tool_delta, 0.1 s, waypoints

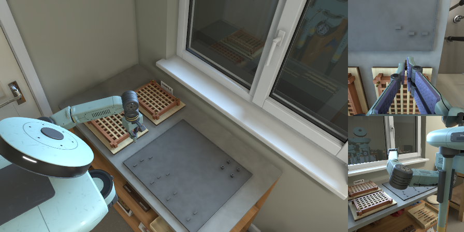R -152 1123 859, 1 100 0, -72 1 -69, 3. Base. Camera 1250, 3 75 66, 100 -4 0

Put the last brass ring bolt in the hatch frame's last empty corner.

R419556508500499500497 B501500500
